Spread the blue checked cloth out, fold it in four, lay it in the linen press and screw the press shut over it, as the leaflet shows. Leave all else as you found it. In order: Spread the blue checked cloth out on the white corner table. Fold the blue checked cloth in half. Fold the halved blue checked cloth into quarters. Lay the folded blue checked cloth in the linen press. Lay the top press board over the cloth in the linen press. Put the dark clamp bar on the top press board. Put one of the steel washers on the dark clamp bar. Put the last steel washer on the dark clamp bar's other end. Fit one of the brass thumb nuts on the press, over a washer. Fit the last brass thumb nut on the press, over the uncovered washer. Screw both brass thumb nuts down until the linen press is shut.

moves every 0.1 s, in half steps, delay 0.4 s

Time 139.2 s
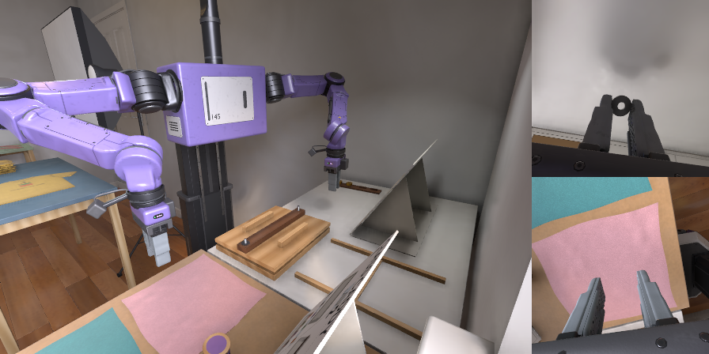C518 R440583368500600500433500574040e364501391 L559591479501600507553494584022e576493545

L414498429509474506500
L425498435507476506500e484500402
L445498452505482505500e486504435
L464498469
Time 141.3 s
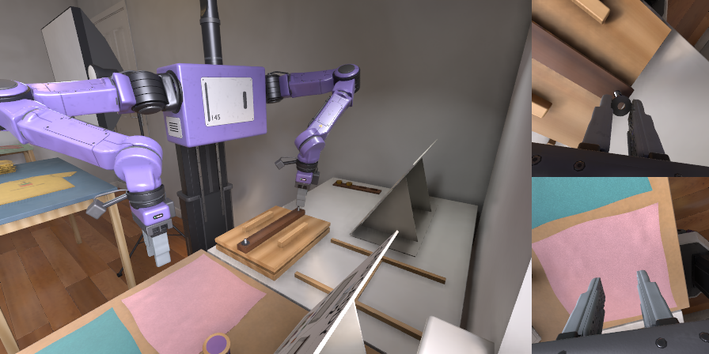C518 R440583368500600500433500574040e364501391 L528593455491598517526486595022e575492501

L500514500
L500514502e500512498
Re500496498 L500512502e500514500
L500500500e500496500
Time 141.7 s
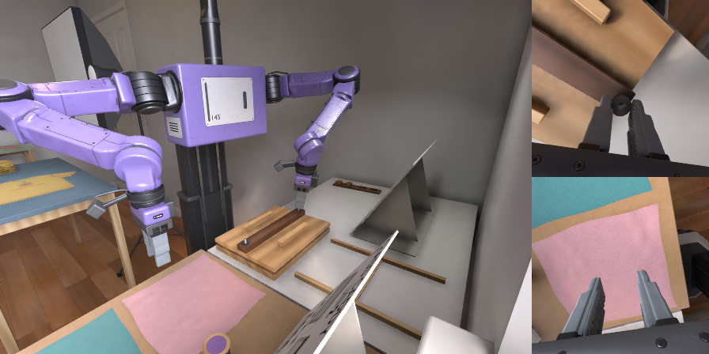C518 R440583368500600500433500574040e364501391 L527595455491598517526486595022e575493500

Le499494498
hold
hold
hold
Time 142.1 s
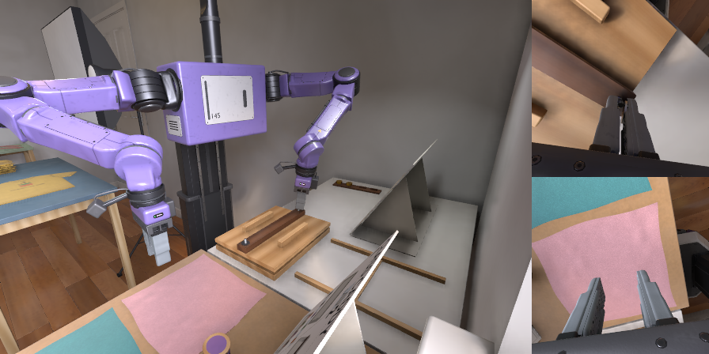C518 R440583368500600500433500574040e364501391 L527596455491598516527487595009e575494500

hold
hold
hold
hold
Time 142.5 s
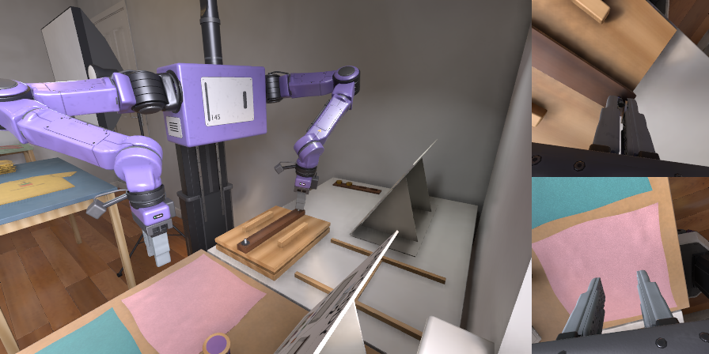C518 R440583368500600500433500574040e364501391 L527596455491598516527487595009e575494500

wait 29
L500500500500500500510
L500500498500500500505
hold
hold
hold
hold
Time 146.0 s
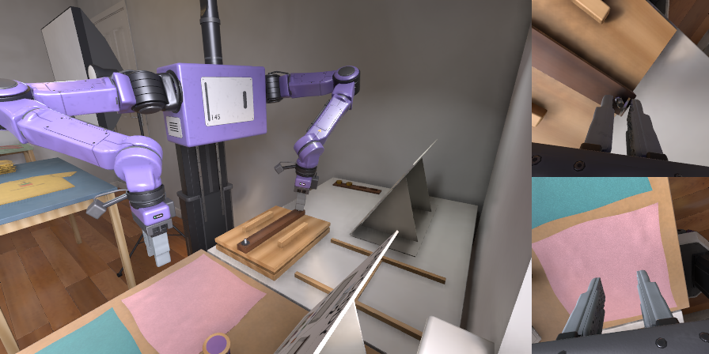C518 R440583368500600500433500574040e364501391 L527596455491598516527487595015e575494500

hold
L498500500
L499498498
hold
L499498498
L500496498
L500492500
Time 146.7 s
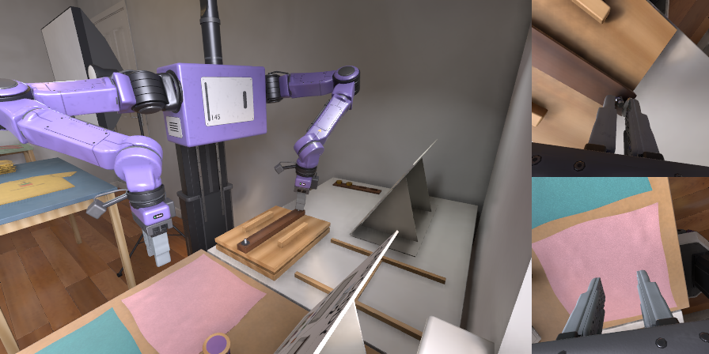C518 R440583368500600500433500574040e364501391 L527596455491598517527486595015e574493500

L500490500
L500488500
L500488500
L500486500
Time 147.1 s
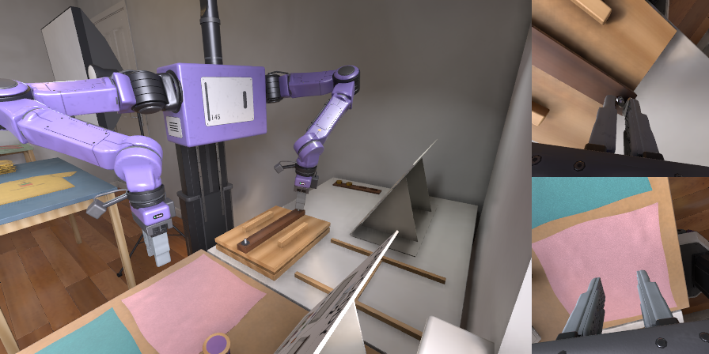C518 R440583368500600500433500574040e364501391 L527595455491598517527486595014e574493500

L500488500
L500492500
L500496500
hold
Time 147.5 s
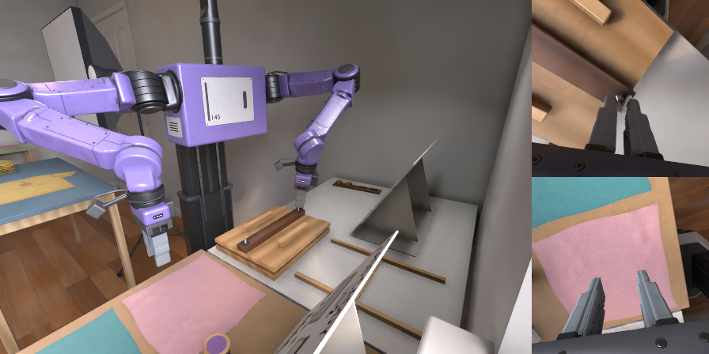C518 R440583368500600500433500574040e364501391 L527593455491598516527487595014e574491500

hold
hold
L500498502494516499520e503502507
L501496504487530495500
L501494506479544493500e508502527
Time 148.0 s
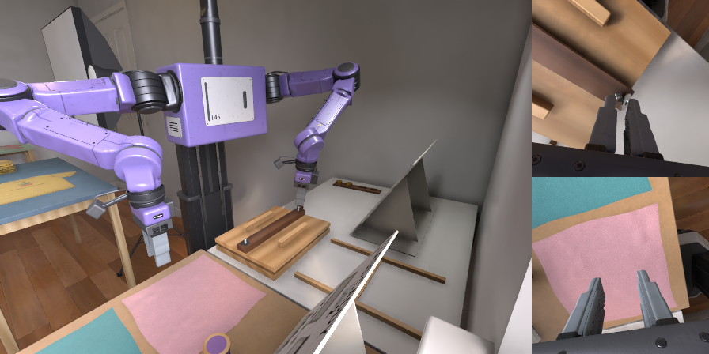C518 R440583368500600500433500574040e364501391 L527592455491598516527487595014e574490501

L503492505475550492500
L501492506473554492500
L503494507473554492500
L503496507473554492500e512510548
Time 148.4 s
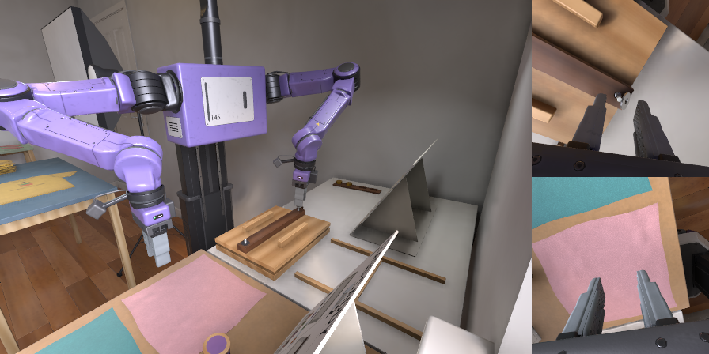C518 R440583368500600500433500574040e364501391 L527591455495599511541492591034e575490503

L503496505473554492500
L501498504473554492500
L501498506473554492500
L501500506473554492500
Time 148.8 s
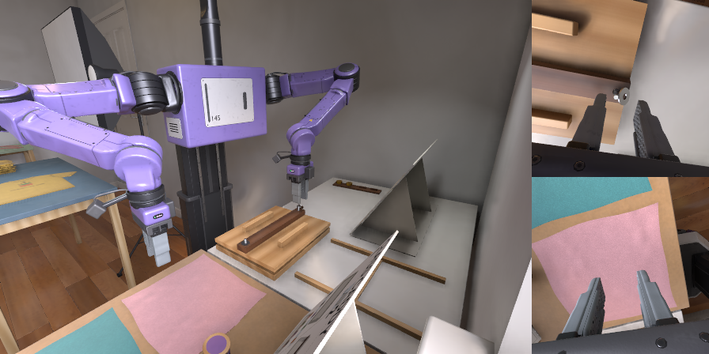C518 R440583368500600500433500574040e363502391 L528590456501600494570504571034e577491510

L503500507473554492500
L503502505473554492500
L503502505473554492500
L501504504473554492500
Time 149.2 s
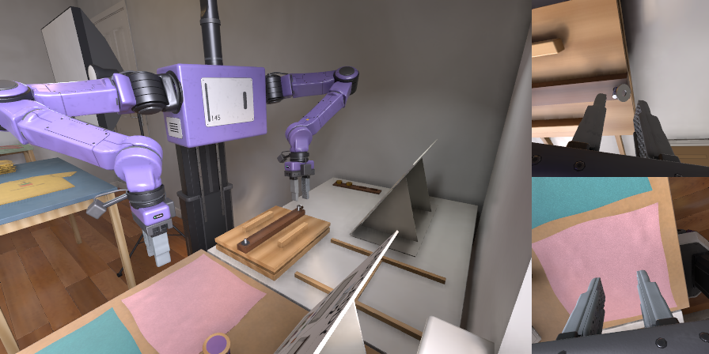C518 R440583368500600500433500574040e364502391 L528590457501597476591510541034e579493521

L501504506473554492500
L501506506473554492500
L503506505475552492500
L501506504479542493500
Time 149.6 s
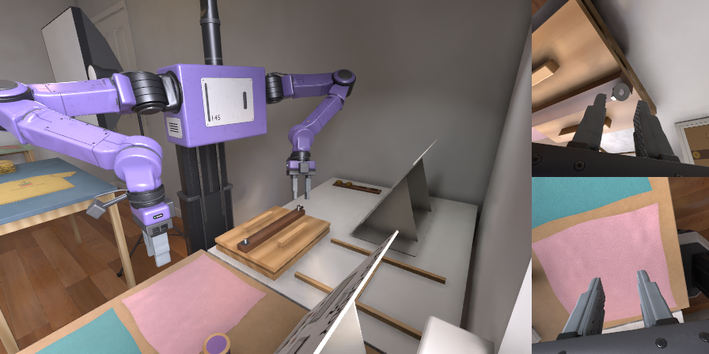C518 R440583368500600500433500574040e364502391 L528590458494591460600508505034e579495533

L501504502484530496500
L501502502492516498500
hold
L500500500500502500500
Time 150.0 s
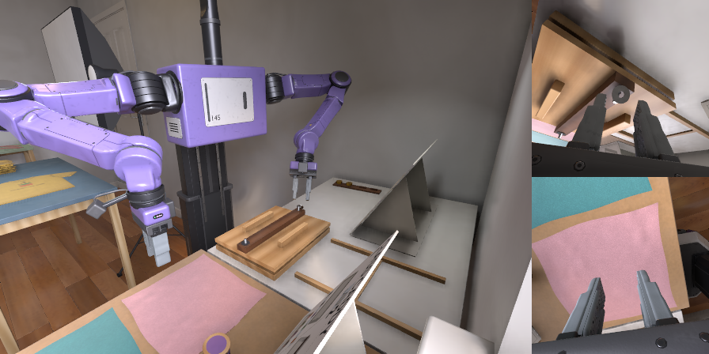C518 R440583368500600500433500574040e364502391 L529591459484585449596502472034e577495542

hold
hold
L496514491
L494528482
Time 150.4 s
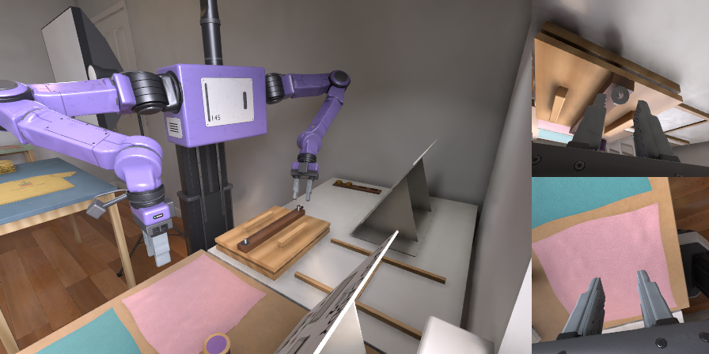C518 R440583368500600500433500574040e364502391 L529592459480583448594500465034e577494543

L492532480
L495524485
L497514493
hold
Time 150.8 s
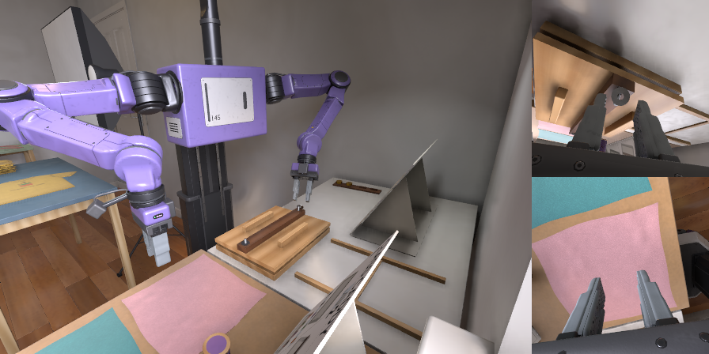C518 R440583368500600500433500574040e364502391 L528594458480583448594500465034e577496540

L500500500
hold
hold
L500500500500500500466
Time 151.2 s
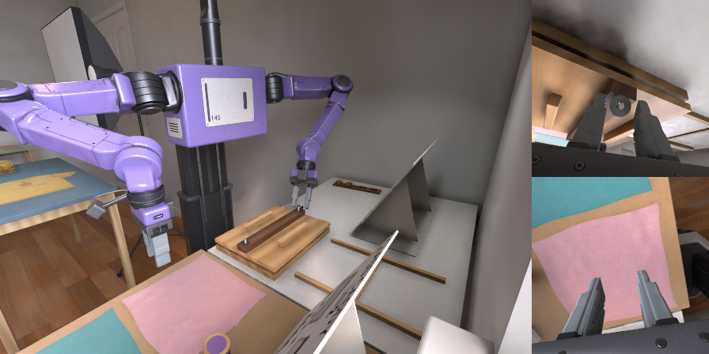C518 R440583368500600500433500574040e364502391 L527598456480583448594500465034e578499537

hold
hold
hold
hold
hold
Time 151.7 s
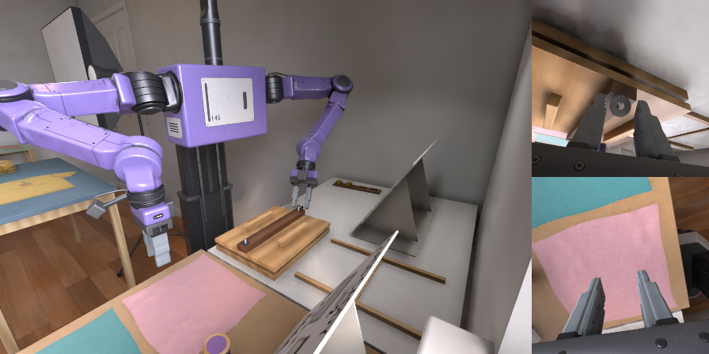C518 R440583368500600500433500574040e364502391 L527597456480583448594500465021e578499537

L500498500
L500484502507500497500
L501472504516500493500
L500470502527500490500
L497480497534500487500
L496486493539500484500e491428379
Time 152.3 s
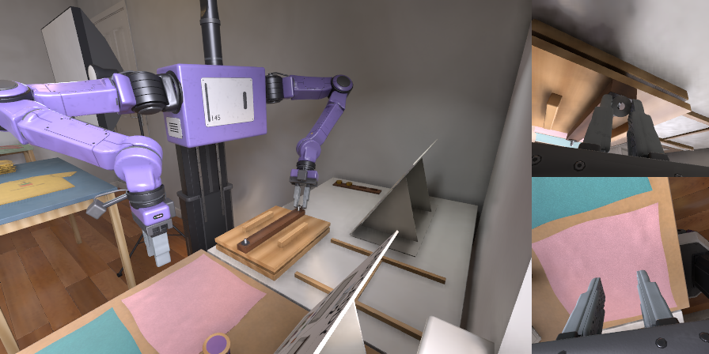C518 R440583368500600500433500574040e364502391 L527597456481583448594500465021e578498536

L496488493540500485500e479434378
L497490493540500485500e466434379
L495492495538500486500
L495494495538500486500
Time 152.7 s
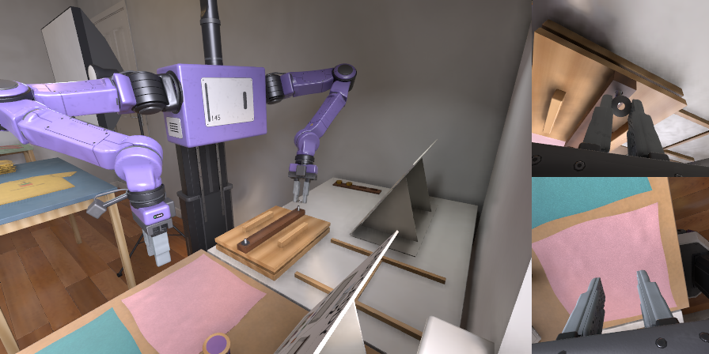C518 R440583368500600500433500574040e364501391 L527592456487593465594500465021e578486521

L495494495538500486500
L496496493539500484500
L495498495539500484500
L495500495538500486500
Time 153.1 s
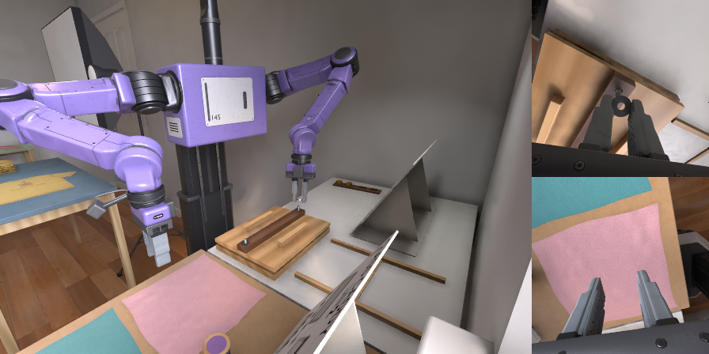C518 R440583368500600500433500574040e364501391 L527591455497599490594499465021e571476500

L495500495538500488500
L497500495531500489500
L497500497525500491500e474516461
L498498500513498495500
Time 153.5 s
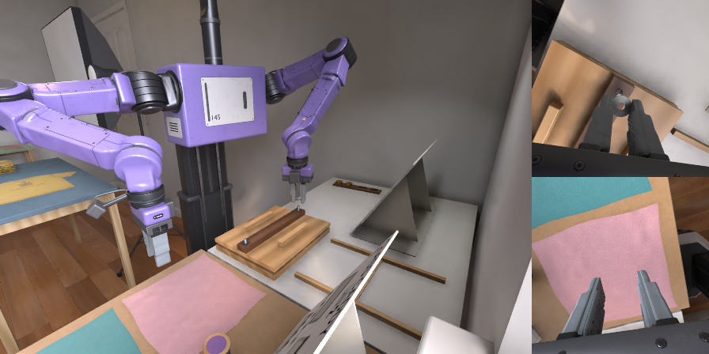C518 R440583368500600500433500574040e364501391 L526590453507599515593499464021e561473484

hold
L500500502
hold
hold
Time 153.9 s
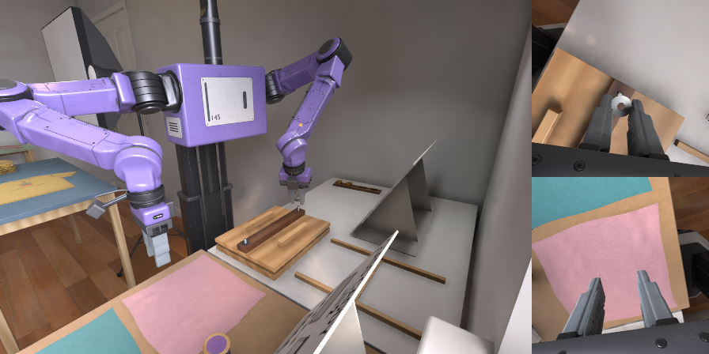C518 R440583368500600500433500574040e364501391 L525590452513594531593500464021e556475476

L503514507
L505526513
L505530513
L504522507
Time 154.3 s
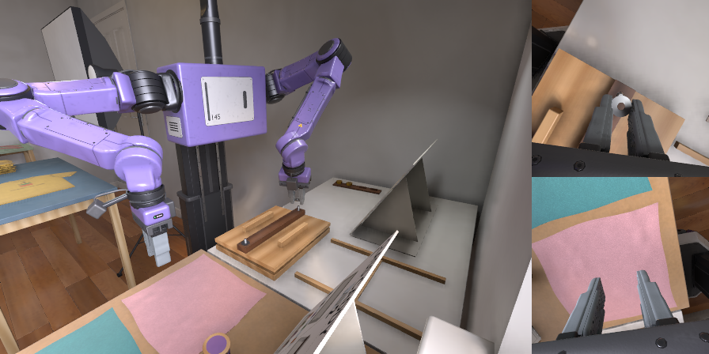C518 R440583368500600500433500574040e364501391 L525590453512594531594499465021e556475476

L501514502
hold
hold
hold
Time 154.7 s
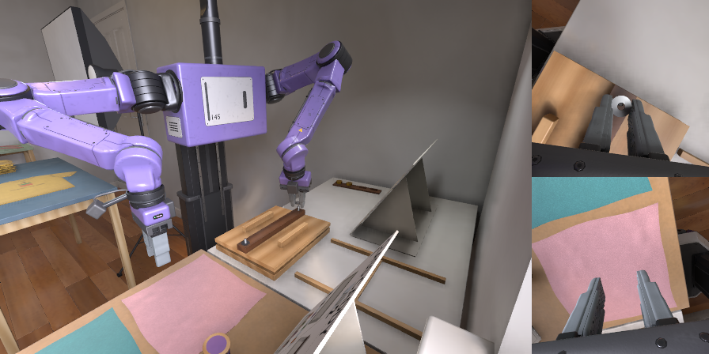C518 R440583368500600500433500574040e364501391 L526595455512594531594499465021e556478475

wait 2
L500502500
L500504500
L500508502
L500510500
L500512500
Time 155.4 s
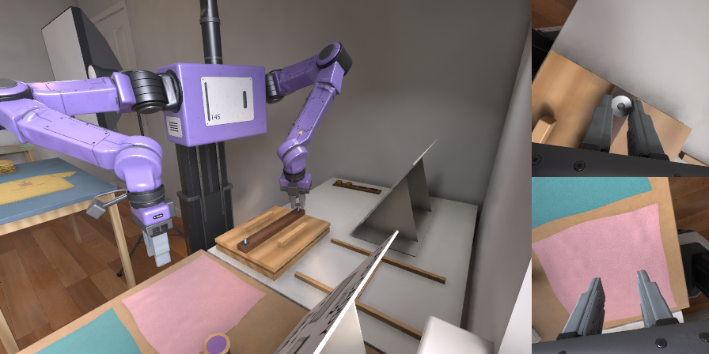C518 R440583368500600500433500574040e364501391 L526595455512594531594499465021e556479475

L500510500
hold
hold
hold
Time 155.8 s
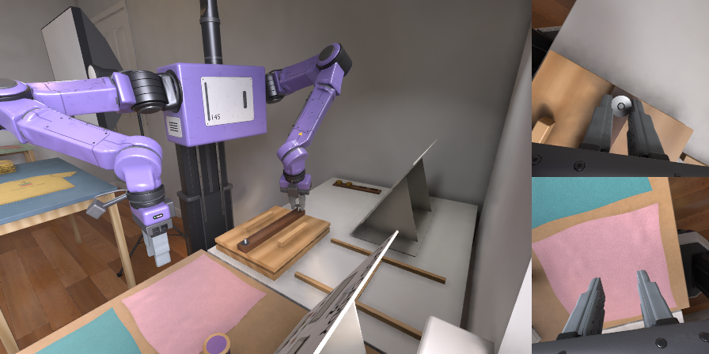C518 R440583368500600500433500574040e364501391 L526597455512594531594499465021e556480475

L500500500500500500525
hold
hold
hold
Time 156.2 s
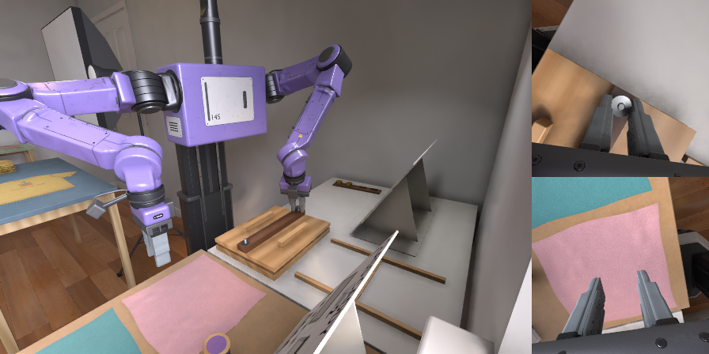C518 R440583368500600500433500574040e364501391 L526598455512594531594499465021e556480474

L500496502
L500478502e504488509
L505460505500498500500e510472521
L524458528496488499500e523462542
L546470558494478499500e537458564
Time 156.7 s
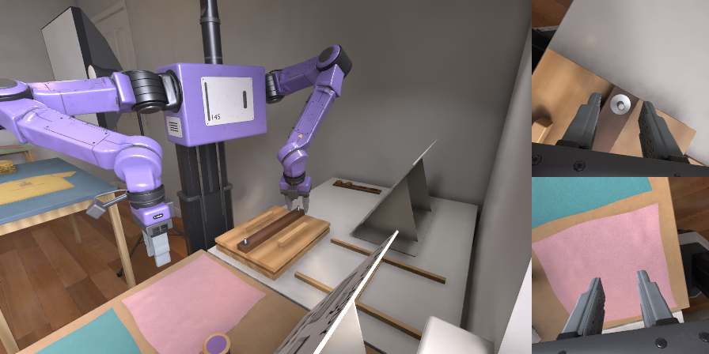C518 R440583368500600500433500574040e364501391 L526598455512594531594499465046e556480474

L565490583491468496500e549466583
L575504593491462496500
L578510596490460498500
L576512596490460498500e543484606
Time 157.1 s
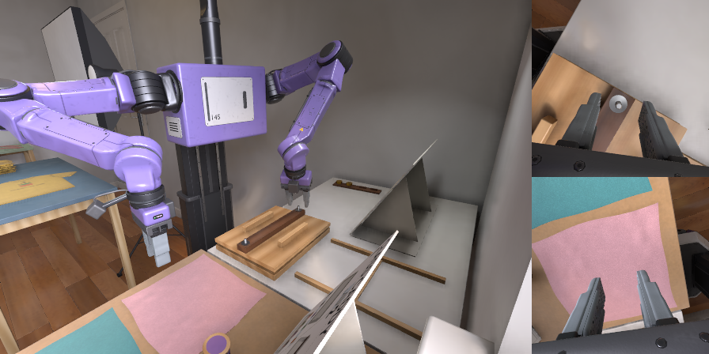C518 R440583368500600500433500574040e364501391 L528592458512594531595499469046e560474481

L574512595488460497500e537490615
L576512598489460495500e528494619
L578512598491462496500e519496623
L578512598491462496500e510498627
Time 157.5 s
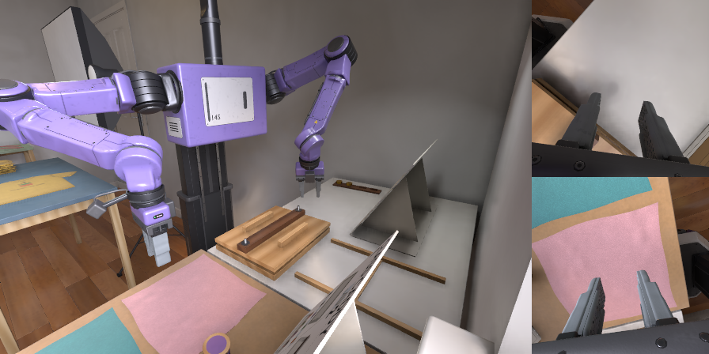C518 R440583368500600500433500574040e364501391 L542592475506596526600496492046e569470500

L578512596491462496500e498498623
L577512594491460496500e488498614
L579512594491460496500e481496600
L580512597491460496500e477492583
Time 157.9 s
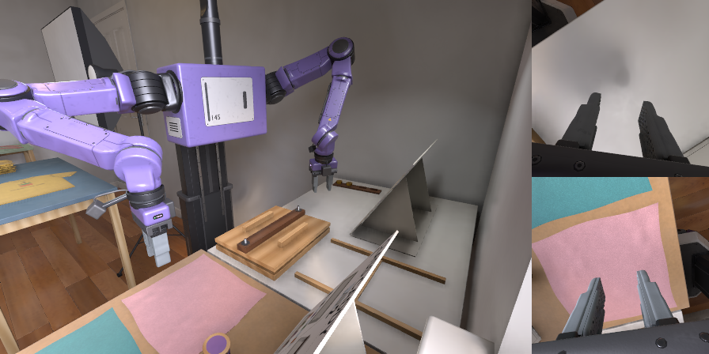C518 R440583368500600500433500574040e364501391 L556595493502598520598494518046e573469524

L582510597491460496500e476492566
L580512597491460496500e480490543
L581512595491460496500e487490522
L581510595491462496500e490496516
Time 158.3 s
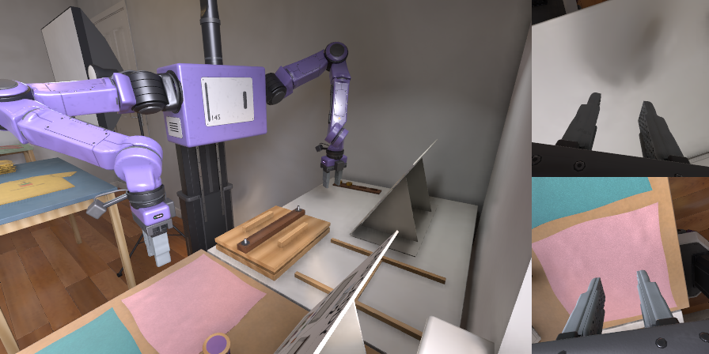C518 R440583368500600500433500574040e364501391 L570597510499599513590495543046e570468544

L578508588491464494500e493506523
L568508579493468494500e492514533
L550506559495476497500e494514527
L530504538496486499500e496510518
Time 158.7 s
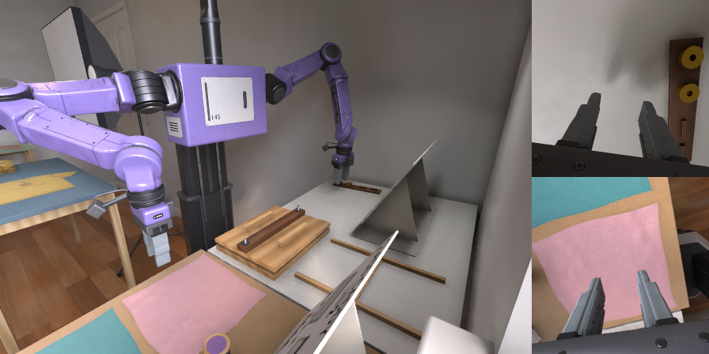C518 R440583368500600500433500574040e364501391 L585599528498600506576498565046e567467551

L514500518498494500500e498506508
hold
hold
hold
